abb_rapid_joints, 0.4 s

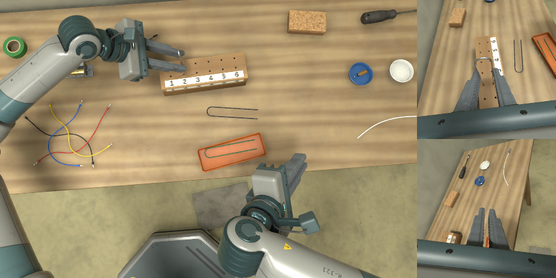R joints 106 0 -96 110 58 -99 -25, 608 111 261, 75 -5 -66, -49 -71 -51, 9. L joints 31 73 -23 96 98 -62 -32, 639 483 141, 53 -47 -71, -66 -75 0, 29. Torso joints 708. Camera 446 222 956, 11 9 -99, 65 -76 0
T_ROB_R: MoveAbsJ [105.8,-0.2,-95.6,109.9,58.0,-99.0,-25.2], vmax, fine, tool0;
T_ROB_R: g_MoveTo 9.1;
T_ROB_L: MoveAbsJ [31.4,72.7,-22.5,96.5,98.3,-61.9,-32.0], vmax, fine, tool0;
T_ROB_L: g_MoveTo 28.6;
Set_torso [707.8];

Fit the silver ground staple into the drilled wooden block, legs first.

T_ROB_R: MoveAbsJ [105.8,-0.2,-95.6,109.8,58.0,-98.9,-25.3], vmax, fine, tool0;
T_ROB_R: g_MoveTo 9.5;
T_ROB_L: MoveAbsJ [41.2,68.2,-24.6,95.4,94.3,-68.9,-27.1], vmax, fine, tool0;
T_ROB_L: g_MoveTo 0.0;
